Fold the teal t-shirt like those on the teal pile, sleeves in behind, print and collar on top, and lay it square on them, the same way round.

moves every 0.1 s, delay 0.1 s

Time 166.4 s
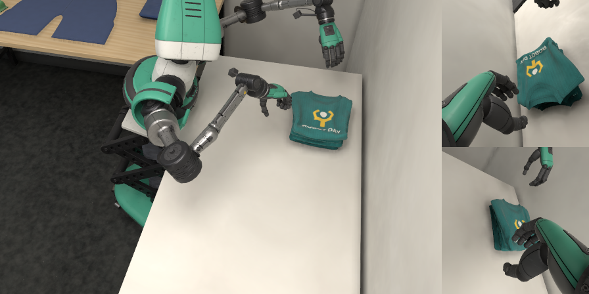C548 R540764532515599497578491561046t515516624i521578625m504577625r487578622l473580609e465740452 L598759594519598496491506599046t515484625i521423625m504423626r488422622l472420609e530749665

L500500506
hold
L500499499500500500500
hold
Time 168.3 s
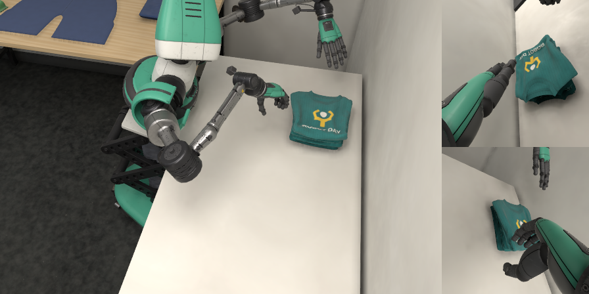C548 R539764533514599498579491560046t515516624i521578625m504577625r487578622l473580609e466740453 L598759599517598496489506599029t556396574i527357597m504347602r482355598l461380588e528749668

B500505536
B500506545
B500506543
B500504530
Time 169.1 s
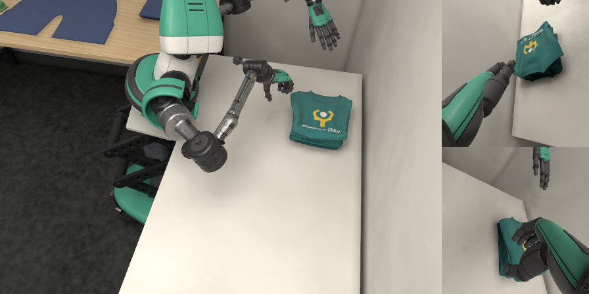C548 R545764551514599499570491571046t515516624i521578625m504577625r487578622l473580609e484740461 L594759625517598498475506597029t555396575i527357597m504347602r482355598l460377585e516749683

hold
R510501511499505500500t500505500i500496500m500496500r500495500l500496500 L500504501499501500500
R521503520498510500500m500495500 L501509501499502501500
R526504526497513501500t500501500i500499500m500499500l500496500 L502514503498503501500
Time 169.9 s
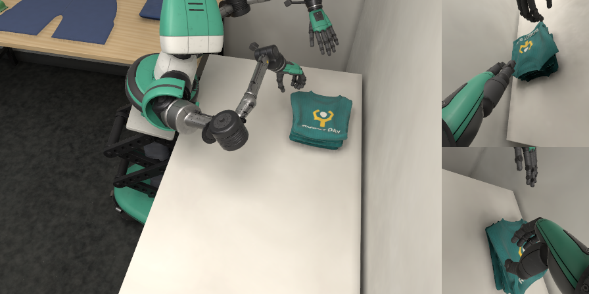C548 R561767566510599490587496549035t515523624i521572625m504573625r487573622l472575609e503731480 L595769626514599492481510598029t555396575i527357597m504347602r482355598l460377585e515754684

R527505522496516500500t500498500i500500501m500500501 L502522502497505502500
R526506520497516500500i500501500m500501500 L502522502497505502500
R525508519497516500500 L502523502496505502500
R524508517496516500500 L501523502496505502500
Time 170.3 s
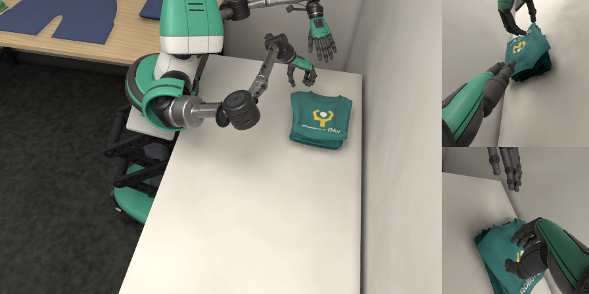C548 R571770573506599484595499531035t515522624i521572625m504572625r487573622l472575609e510728492 L595777627511599487488514598029t555396575i527357597m504347602r482355598l460377585e516758683

R523508515496515500500 L501523501496505502500e502507498
R521510513497515499500 L501522501496505502500
R519511512497516499500e507499537 L501521501497505502500
R516511510496516500500 L501521500497505502500
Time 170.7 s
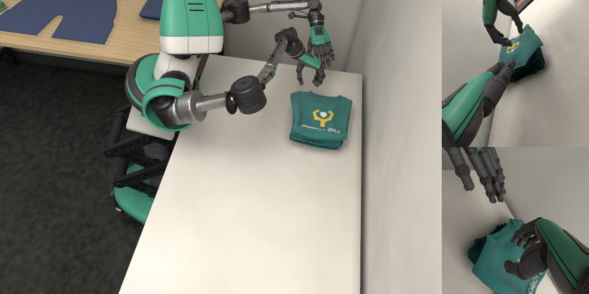C548 R581774579501598478600501508036t515521624i521572625m504573625r487573622l472575609e516727509 L596787627506598481495520598029t555396575i527357597m504347602r482355598l460377585e517762682

R515511509496515500500 L501520499497504502500
R512513507497514500500 L500519499497504502500
R511514505497514500500e506514529 L501516499497504502500
R508514504497514500500e505519527 L500515499497504501500
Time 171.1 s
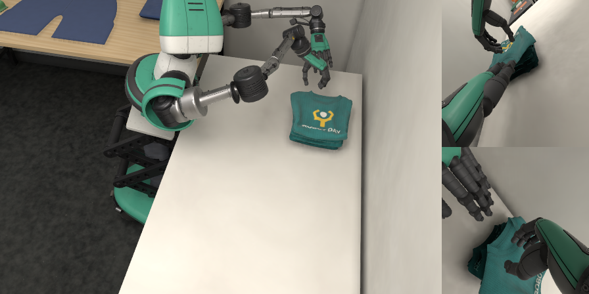C548 R587779582494596474599502485036t515521624i521572625m504573625r487573622l472575609e519729524 L596796627502597476501524597029t555396575i527357597m504347602r482355598l460377585e518766680

R506514504497513500500e504521523 L500513499498504501500
R503515502498511499500e505521518 L499510499498503501500
R502516501498508500500e503520511 L500510499499502501500
R502508500499504500500e502511507
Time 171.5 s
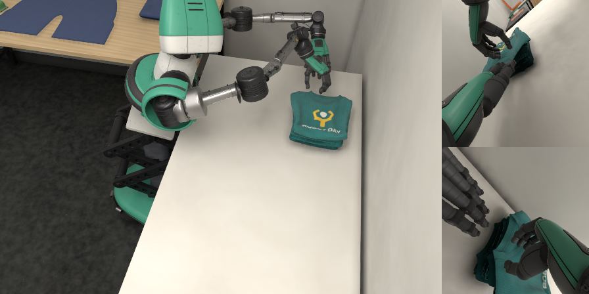C548 R589786583489595472594501467036t515521624i521572625m504573625r487573622l472575609e521738534 L596802626499596473505527596029t555396575i527357597m504347602r482355598l460377585e520768677

hold
R499499500 L499499500500500500500
hold
hold
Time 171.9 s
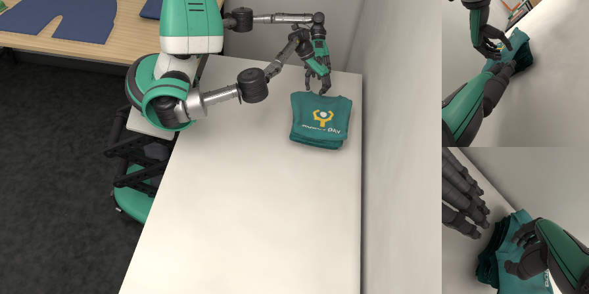C548 R589787583488595472594501465036t515521624i521572625m504573625r487573622l472575609e522741535 L596802626499596473506527596029t555396575i527357597m504347602r482355598l460377585e520769676

hold
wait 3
R500501500499500499500
R500503500498500499500
R500505500497500499500
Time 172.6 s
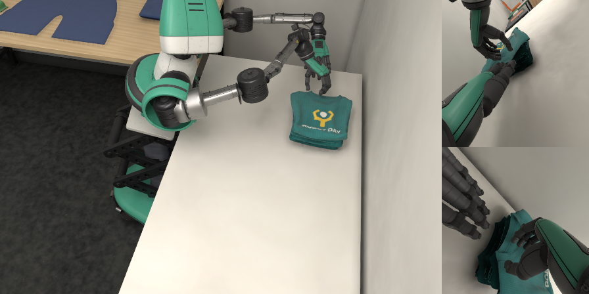C548 R589788583489595471594500465036t515521624i521572625m504573625r487573622l472575609e522741536 L596802626499596473506527596029t555396575i527357597m504347602r482355598l460377585e520769676

R500506499496500498500
R500506499496499498500
R499506500497499499500
R500505500498500499500
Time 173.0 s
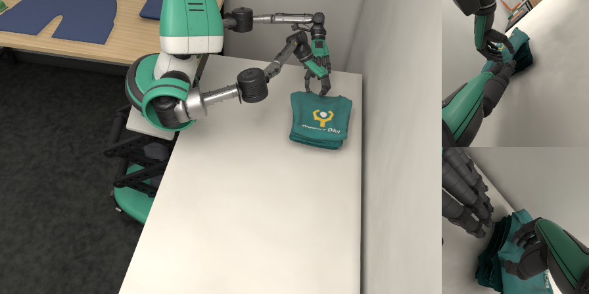C548 R590790583491593466594497466036t515521624i521572625m504573625r487573622l472575609e522742537 L596802626499596473506527596029t555396575i527357597m504347602r482355598l460377585e520769676

R500503500
hold
R499501500
hold
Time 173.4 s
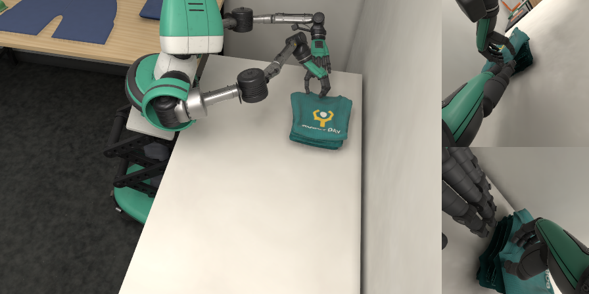C548 R589792583491593464594496466036t515521624i521572625m504573625r487573622l472575609e522743538 L596802626499596473506527596029t555396575i527357597m504347602r482355598l460377585e520769676

R500502499
R500502499
R500502500 L500500499
R500502500t500503500r500495500l500496500
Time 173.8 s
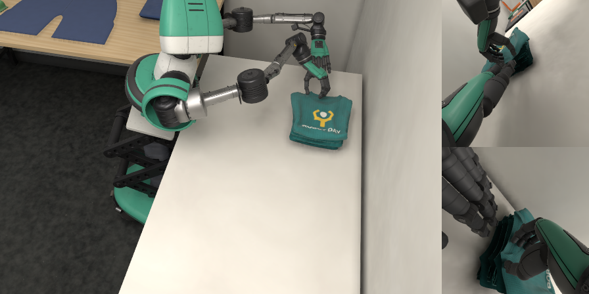C548 R590792582491593464594496466037t515521624i521572625m504573625r487573622l472575609e522743537 L596802626499596473506527596029t555396575i527357597m504347602r482355598l460377585e520769676

Rt501508499i500497500m500499500l500495500
Rt501508499
Rm500498500r500498500
Rt500498500i500500501m500499500r500498500l500498500
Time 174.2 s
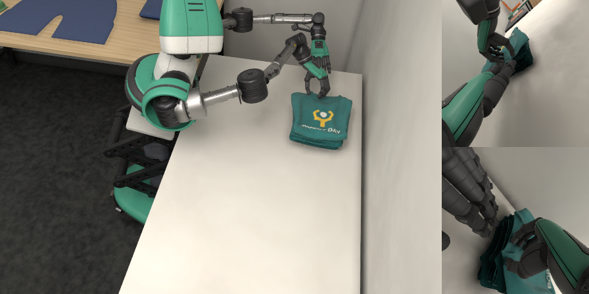C548 R590792583491593464594496466029t515527623i521571625m504572625r487569622l472570609e522743538 L596802626499596473506527596029t555396575i527357597m504347602r482355598l460377585e520769676

Rt500497501r500498500l500498500
R499502500r500498500l500498500
hold
Ri500500499m500499500r500498500l500499500
Rl500499500
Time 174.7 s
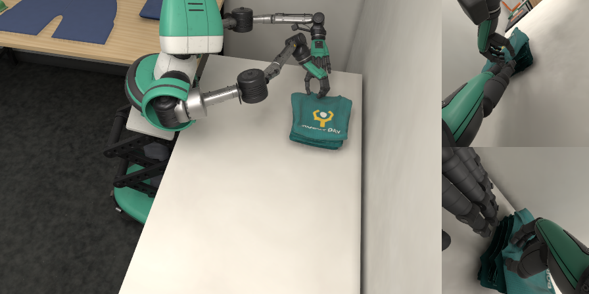C548 R590793583492593464594495466029t514526624i521570625m504571625r487565622l472568609e522743537 L596802626499596473506527596029t555396575i527357597m504347602r482355598l460377585e520769676

hold
Rt501500500i500499500m500499500
Rt501509498i500494499m500497499
R500501500t502519495i500489498m500494499
Rt504528490i500484496m500492498
R500501500t503521492r500499500l500498500
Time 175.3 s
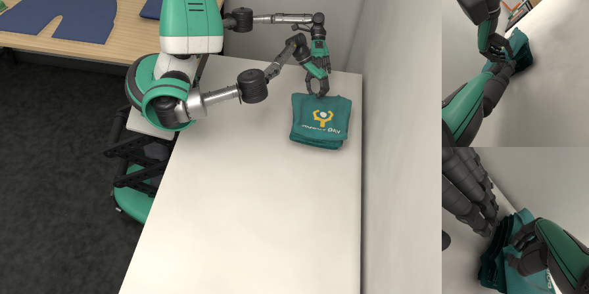C548 R590793583491593464594496466011t516539621i521563624m504566624r487564622l472567609e522744537 L596802626499596473506527596029t555396575i527357597m504347602r482355598l460377585e520769676

R499501500t501504499i500495499m500497500r500497500l500496500
Rt500501501m500498501r500496500l500496500
Rt500505499i499493499m500497500r500496500l500496500
Rt501509497i499490498m500496499r500497500
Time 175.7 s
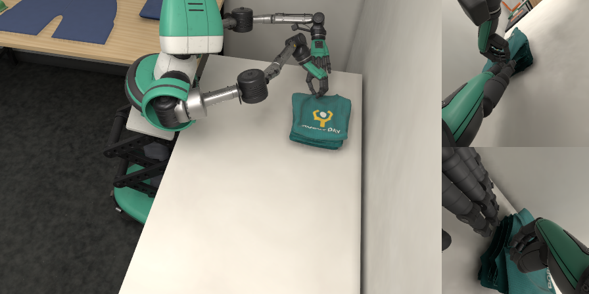C548 R590793583492593464594495466000t516546619i521560623m504561624r487561622l472563609e522744537 L596802626499596473506527596029t555396575i527357597m504347602r482355598l460377585e520769676

R500502500t502513494i499488496m500495498r500497500l501497500
Rt502515493i500487495m500495498r500497500l501497500
R499502499i500486495m500495499
Rr500498500l500498500
Rt502515492m500496499r500498500
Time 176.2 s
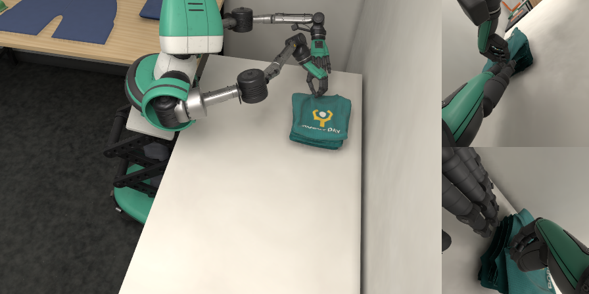C548 R590793583492593464594495466000t516547620i521559624m504557623r487557622l473559609e522744537 L596802626499596473506527596029t555396575i527357597m504347602r482355598l460377585e520769676

R500502500t502516492i499485494m501495498l500498500
Rr500498500
R500501499
Ri500484495
Rt502516492
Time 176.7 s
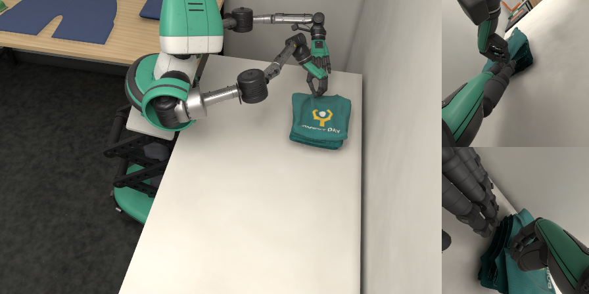C548 R590793583492593464594495466000t516547620i520559624m505556623r487554622l473557609e522744537 L596802626499596473506527596029t555396575i527357597m504347602r482355598l460377585e520769676

Rt502517492
Ri499484494m500495499r500499500l500499500
Rt502518491l500498500
R499500500t502519491i499483493m500494498r500498500
R499498500
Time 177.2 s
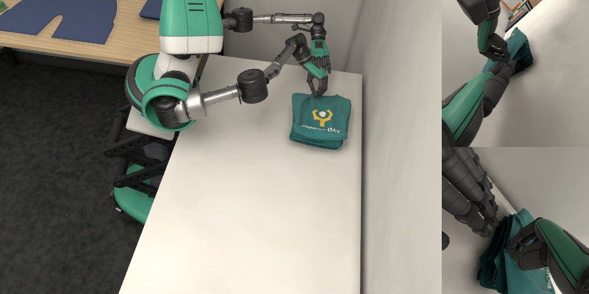C548 R590792582492593464594495466000t517547621i522559625m505554624r487553622l473555609e522743537 L596802626499596473506527596029t555396575i527357597m504347602r482355598l460377585e520769676

R499495500500499500500l500499500e501503497
R499492500501499500500i497482493e501502495
R498490498504499499500t500511495i497486496m500497499l500499500e503503488
R498490497508498498500t499504499i498490497m500499500r500499500e504502479
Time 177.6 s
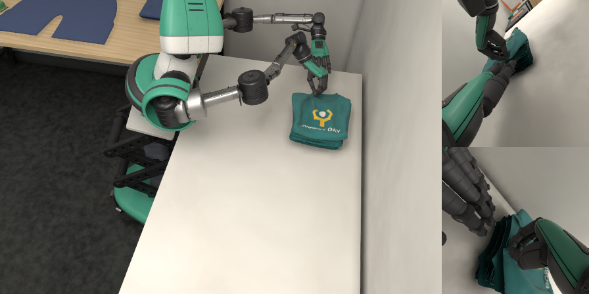C548 R589789582493594466594496467000t516547621i521559626m504554624r487552622l472554609e523744534 L596802626499596473506527596029t555396575i527357597m504347602r482355598l460377585e520769676

R498490496511498498500l500499500
R498489495512498498500m500499500r500499500l500499500
R498489495512497498500
R498490494512497498500
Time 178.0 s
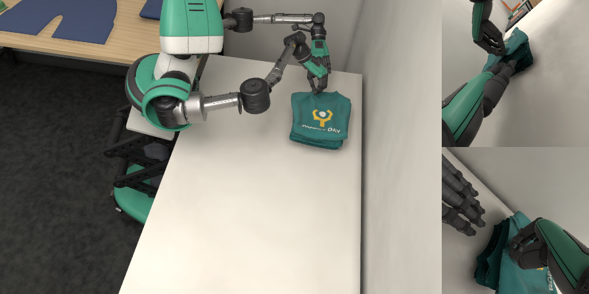C548 R589786581497598480595497469000t516546622i521558626m504554624r487551622l472553609e523744526 L596802626499596473506527596029t555396575i527357597m504347602r482355598l460377585e520769676

R497491494513497498500t500506498i499490497
R497491494513497498500
R497492493512498499500m500498499r500499500
R497492493511498499500t501507497l500499500
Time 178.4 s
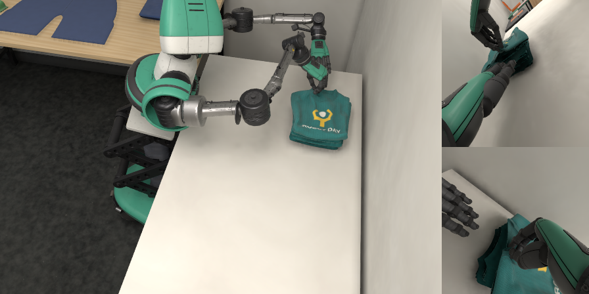C548 R588782579501600499596498473000t516546622i521558626m504553624r487551622l472553609e523745513 L596802626499596473506527596029t555396575i527357597m504347602r482355598l460377585e520769676

R497493493510497498500i499490496
R497494494510498498500
R498495494509498499500
R498496495508498499500
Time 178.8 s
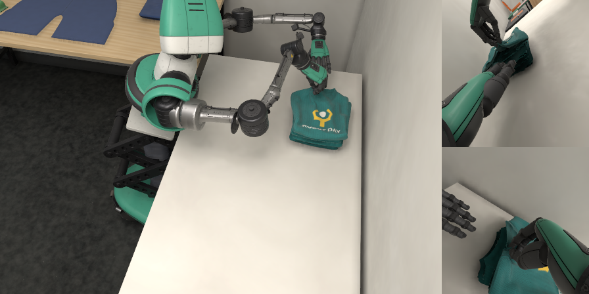C548 R587779577504599514597499476000t516546622i521558626m504553624r487550622l472552609e521748503 L596802626499596473506527596029t555396575i527357597m504347602r482355598l460377585e520769676

R498497496505499500500
hold
hold
hold
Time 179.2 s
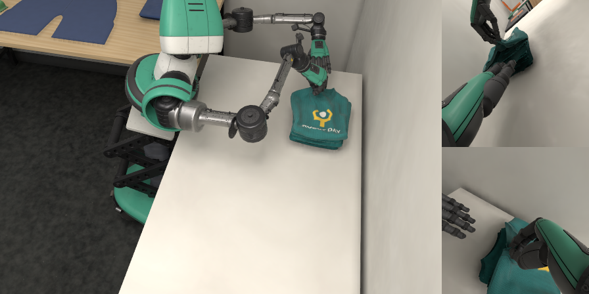C548 R586778576505598520597500477000t516546622i521558626m504553624r487550622l472552609e519749498 L596802626499596473506527596029t555396575i527357597m504347602r482355598l460377585e520769676

hold
R500499500 L498499496
R500498501 L497498492501500500500
R500497502 L496497488502501500500
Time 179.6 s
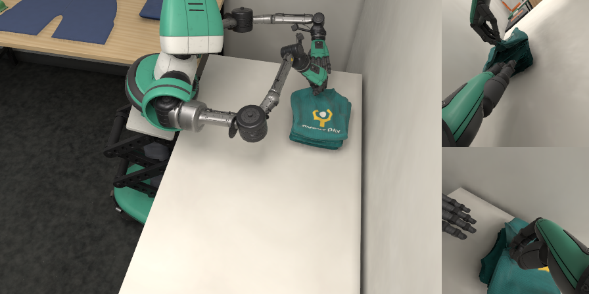C548 R586778576504598520597500477000t516546622i521558626m504553624r487550622l472552609e519749499 L596802625498596473506527596029t555396575i527357597m504347602r482355598l460377585e520769676

R500497501 L495497485502501500500
R500497501 L494497483502501500500
R500496501 L493497482502501500500
R500496502 L493496482502501500500
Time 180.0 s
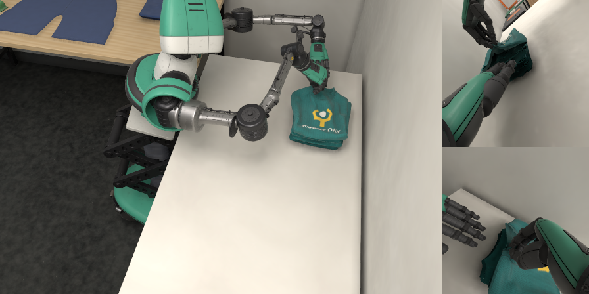C548 R586777577504598520597500477000t516546622i521558626m504553624r487550622l472552609e520749500 L593801617498597476507524597029t555396575i527357597m504347602r482355598l460377585e520769676

R500496501501500499500 L494496482502501500500
R500496501 L494496482502501500500e502496498
R500497501 L495497484502501500500e502495498
R500497501 L495498487
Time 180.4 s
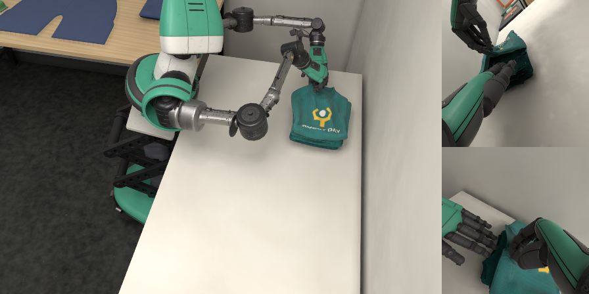C548 R587775577505598520597500477000t516546622i521558626m504553624r487550622l472552609e520748500 L591800611498598479508521597029t555396575i527357597m504347602r482355598l460377585e521768676

R500498501 L496498490501500500500
hold
R499499500
L499500500
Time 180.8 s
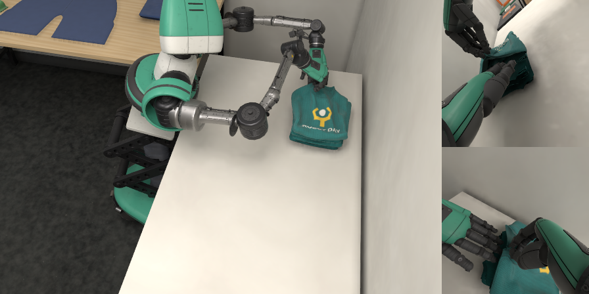C548 R587775578505598520597500477000t516546622i521558626m504553624r487550622l472552609e520748500 L589799608498598481509519598029t555396575i527357597m504347602r482355598l460377585e521767675

hold
L499500499
L498500493
L495500487
L493500483500501500500
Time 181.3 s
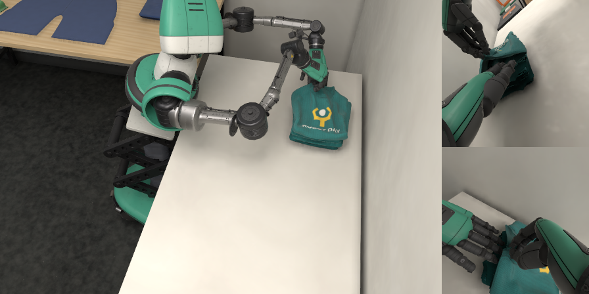C548 R587775578505598520597500477000t516546622i521558626m504553624r487550622l472552609e520748500 L589800606498598481509519598029t555396575i527357597m504347602r482355598l460377585e521768675

L493500481
L493501482
L494502484
L496502488
